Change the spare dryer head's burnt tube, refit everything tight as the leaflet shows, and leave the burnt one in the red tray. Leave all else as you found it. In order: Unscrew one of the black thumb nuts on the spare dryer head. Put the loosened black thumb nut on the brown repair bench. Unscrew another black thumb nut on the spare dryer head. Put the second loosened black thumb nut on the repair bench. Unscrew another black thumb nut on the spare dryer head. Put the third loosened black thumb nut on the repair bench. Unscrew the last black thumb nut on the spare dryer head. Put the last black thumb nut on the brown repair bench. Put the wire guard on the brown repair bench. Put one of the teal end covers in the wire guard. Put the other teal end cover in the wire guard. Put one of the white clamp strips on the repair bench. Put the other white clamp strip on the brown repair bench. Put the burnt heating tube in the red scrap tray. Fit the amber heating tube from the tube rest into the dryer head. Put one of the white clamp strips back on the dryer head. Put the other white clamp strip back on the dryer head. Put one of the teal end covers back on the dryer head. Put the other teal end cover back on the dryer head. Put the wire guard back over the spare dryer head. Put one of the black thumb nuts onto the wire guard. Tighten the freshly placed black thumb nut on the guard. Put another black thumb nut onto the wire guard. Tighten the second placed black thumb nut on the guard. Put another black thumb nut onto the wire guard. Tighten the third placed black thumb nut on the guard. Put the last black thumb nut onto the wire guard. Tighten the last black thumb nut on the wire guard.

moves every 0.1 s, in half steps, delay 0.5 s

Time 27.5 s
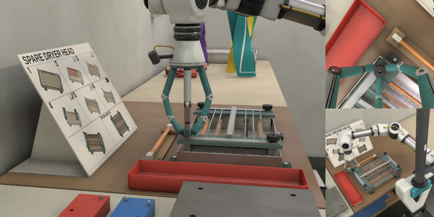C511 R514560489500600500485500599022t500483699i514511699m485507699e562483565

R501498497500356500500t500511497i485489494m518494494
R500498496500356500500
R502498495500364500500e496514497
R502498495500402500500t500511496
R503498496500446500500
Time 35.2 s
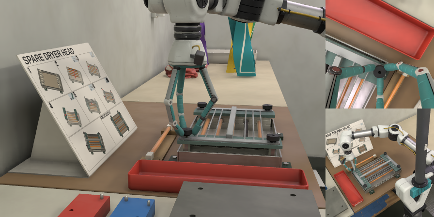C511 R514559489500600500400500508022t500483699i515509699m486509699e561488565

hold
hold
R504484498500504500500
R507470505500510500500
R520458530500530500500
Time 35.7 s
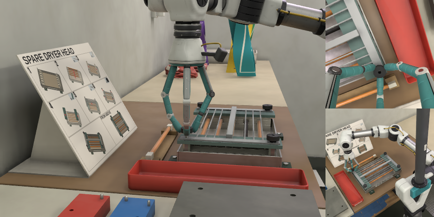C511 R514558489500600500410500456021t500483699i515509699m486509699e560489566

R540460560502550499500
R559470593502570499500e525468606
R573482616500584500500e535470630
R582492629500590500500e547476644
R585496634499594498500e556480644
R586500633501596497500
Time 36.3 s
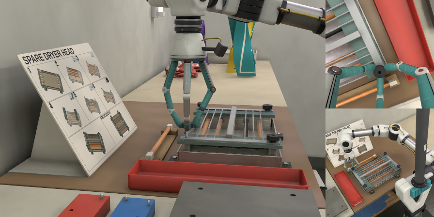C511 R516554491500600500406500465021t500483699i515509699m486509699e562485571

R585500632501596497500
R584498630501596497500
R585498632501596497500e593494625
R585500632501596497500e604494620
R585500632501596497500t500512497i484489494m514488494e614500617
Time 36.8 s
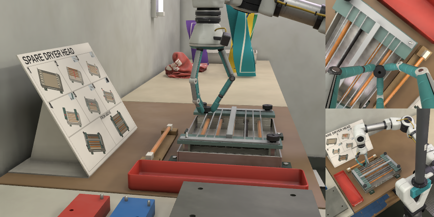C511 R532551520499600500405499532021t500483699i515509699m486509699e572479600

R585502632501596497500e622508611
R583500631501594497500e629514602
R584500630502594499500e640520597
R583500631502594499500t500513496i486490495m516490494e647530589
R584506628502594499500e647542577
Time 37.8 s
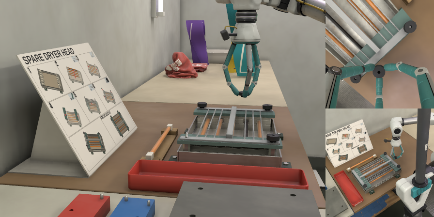C511 R564552574499600499506501600022t500482699i514508699m485508699e620482647

R520586526502558499500e539542511
R511578512502546499500
R505552504502530499500
hold
hold
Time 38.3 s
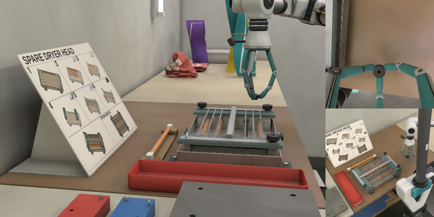C511 R577562595500600499563501578021t500482699i515508699m486508699e643494655

Ri485489494m514490494
hold
hold
hold
hold
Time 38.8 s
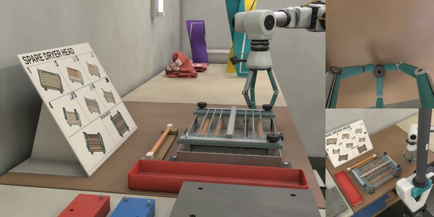C511 R579575598501600500581500559021t500482699i515508699m486508699e645497656

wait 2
R501508497501500502500
R501518497
R503522496
R503518496
R503510496
R501504497
hold
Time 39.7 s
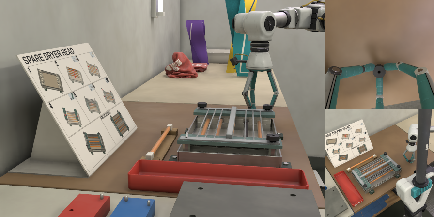C511 R579576598500600500581500559021t500482699i515508699m486508699e645498656

hold
Rt500507498i492495497m507494497
Rt500499500i500500501m501500500
Ri501500500m499500500
Rt500498500i502501500m499501500
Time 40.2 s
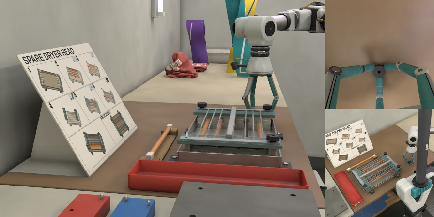C511 R579579598500600500581500559021t500482699i515508699m486508699e645499656

Rt500498500m498501500
Rt500497500i502501500m498501500
Ri503501500m497501500
Ri503502500m498501500
Rt500499500m498501500
Rm499501500
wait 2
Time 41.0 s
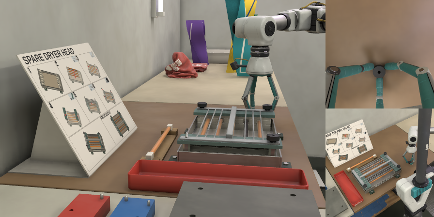C511 R579579598500600500581500559029t500478700i518510699m483510699e645499656

R501484497498504501500
R501462497498510501500
R499432489500524500500
R498400474500540500500
R492386446502554499500e460446487
R487392410500564500500e431426475
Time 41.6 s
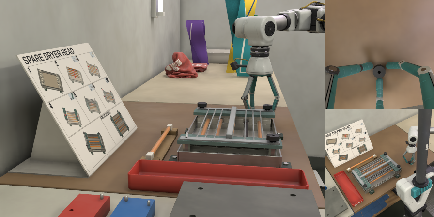C511 R579579597500600500581500559034t500476700i520511699m480511699e645499656

R481416375502570499500e397410461
R478448352500572500500e376410442
R476472339499574498500e364416428
R476484335499574498500e365420416
R476490335497574499500e369424398
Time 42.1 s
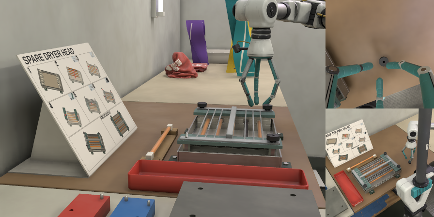C511 R578561590499600500594501533034t500476700i520511699m480511699e639490654

R476492335498574501500
R476492335498574501500
R478492334498574501500
R476492335498574501500e413442356
R476492335498574501500e428444350
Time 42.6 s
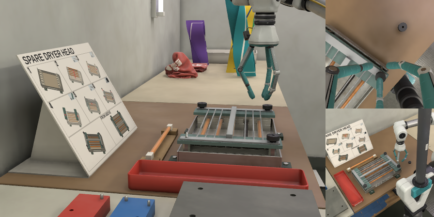C511 R573553558500600501598500482034t500476700i520511699m480511699e610471637

R476492335498574501500
R476492335498572501500
R476492335498572501500
R476492335498572501500
R479492349499566503500
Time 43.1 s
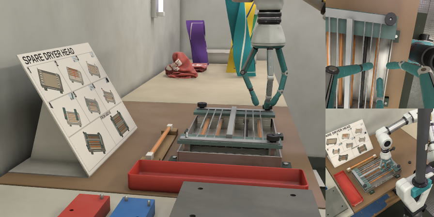C511 R567552524500600501575500434034t500476700i520511699m480511699e588457606

R482494372499554503500
R487496410498536501500
R492498450496520502500
hold
hold
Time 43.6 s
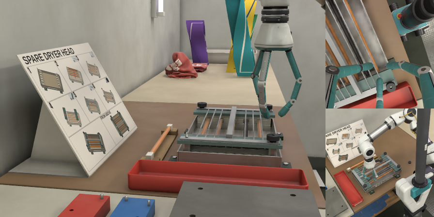C511 R562551491501600501533501406034t500476700i520511699m480511699e580450572

hold
R502498499500500500500
R502502499500502500500
R503522501500514500500
R503544501500528500500
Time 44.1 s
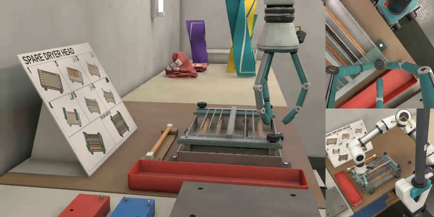C511 R561550479500600500517500401034t500476700i520511699m480511699e579449562

R503554501500534500500
R504550498500532500500
R504532498
R503516496500510500500
hold
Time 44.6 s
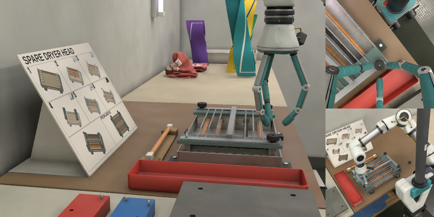C511 R561555479500600500507500400034t500476700i520511699m480511699e579450561

hold
hold
Rt500503500i498499500m502499500
Rt500505500i496498500m503498500
Rt500505500i496498500m503498500
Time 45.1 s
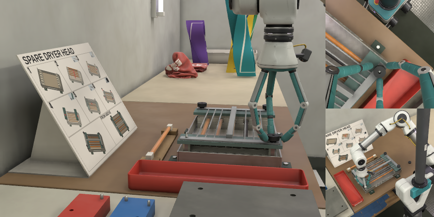C511 R561560479500600500496500400034t500476700i520511699m480511699e578451559

R501498497500498500500t500505500i496498500m503498500
R501498497500496500500t500501500i496498500m504498500
R501498497500492500500i496498500m500501500
R501498497501480502500t500505498i495498498m504498498
R502498499501466502500t500516495i484491494m516491494
R502498499500446500500t500520493i479487491m523487491
R501498497500428500500
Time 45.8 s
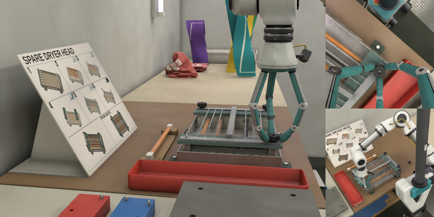C511 R561560479500600500496500400025t500481700i516509699m483510699e578451559

R501498497500406500500t500517494i480486491
R503498496500390500500i480485491m522490492
R503498496500374500500
R503498496500364500500t500519493i477484489m525489490
R504498498501358502500t500522492i474482487m528487488
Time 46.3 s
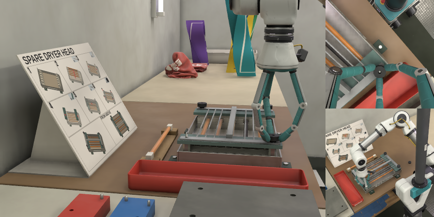C511 R561560480500600500519500402021t500484699i514509699m484508699e576454561

R504498498501356502500t500524491i471480485m530485487
R504498498501356502500e478546509
R504498498500356500500m530486487
R504498498500356500500
R502498499500356500500
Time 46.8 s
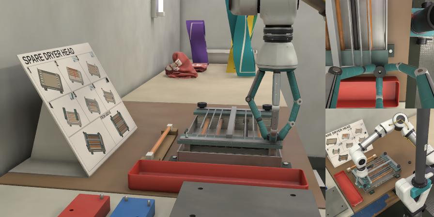C511 R561560479500600500591500458021t500484699i514509699m485508699e570463565

R502498499500356500500
R504498498501356502500e484538508
R502498499501356502500t500517494i479485490m522491492
R502498499501356502500t500516495i480486491m521491492
R502498499500356500500i479485490
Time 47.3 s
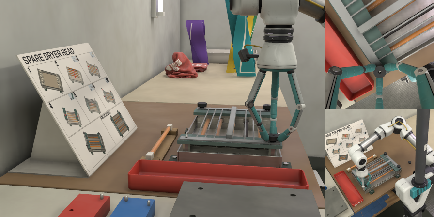C511 R561560479500600499588500548020t500484699i514508699m485508699e565473567

R502498499500356500500m521491492
R501498497500356500500
R501498497500356500500e492530502
R501498497500356500500
R501498497500356500500
